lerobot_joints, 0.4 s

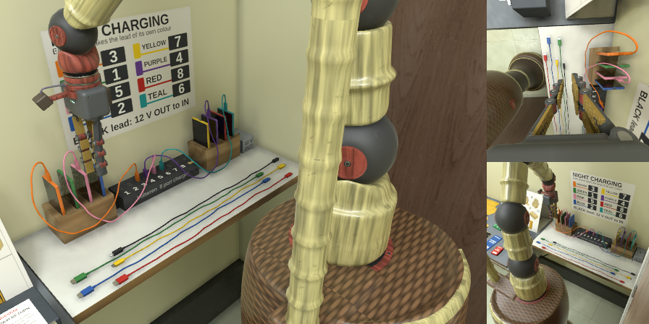R joints -22 7 26 101 1 45 111, 510 203 241, 1 2 -100, 100 1 1, 18. Torso joints 260. Base. Camera -239 533 695, 60 -62 -51, -72 -70 0
{"j1.pos": -22.5, "j2.pos": 7.4, "j3.pos": 25.8, "j4.pos": 100.9, "j5.pos": 0.9, "j6.pos": 44.7, "j7.pos": 111.4, "grip.pos": 13, "t1.pos": 260.3, "forward.pos": 0.0, "left.pos": 0.0, "turn_left.pos": 0.0}

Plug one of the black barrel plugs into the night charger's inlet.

{"j1.pos": -20.1, "j2.pos": 11.1, "j3.pos": 31.6, "j4.pos": 103.1, "j5.pos": 0.5, "j6.pos": 33.6, "j7.pos": 108.1, "grip.pos": 14, "t1.pos": 260.3, "forward.pos": -0.2, "left.pos": 0.1, "turn_left.pos": 0.0}
